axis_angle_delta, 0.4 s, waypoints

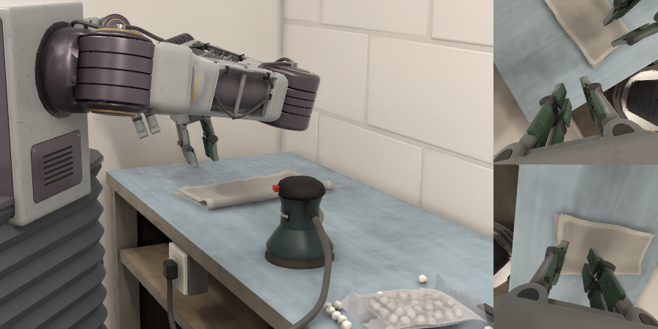R 657 -122 105, 22 -13 -97, 66 -71 24, 36. L 715 36 144, 9 -31 -95, -86 -50 8, 28. Camera -965 -812 518, 91 33 -24, 34 -94 0

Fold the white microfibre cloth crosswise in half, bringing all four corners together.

right position: -2.7 1.8 -4.6; rotation: -0.31 0.54 0.78 6.2; gripper: 3.9
left position: 0.1 2.8 0.9; rotation: 0.42 0.91 0.04 0.1
